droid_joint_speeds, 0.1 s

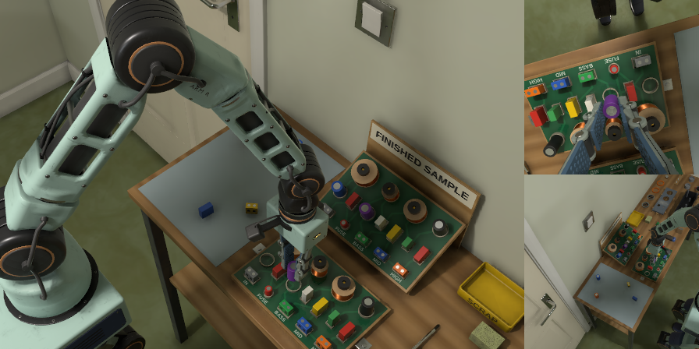R joints 24 33 -2 120 3 27 -28, 403 -180 91, 0 1 -100, 1 100 1, 23. Torso joints 391. Base. Camera -57 -614 1131, 42 48 -77, 74 -67 -1

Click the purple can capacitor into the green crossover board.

[0.02, 0.22, 0.02, -0.03, 0.01, -0.19, -0.01, 1.00, 0.000, 0.000, 0.000, 0.00]
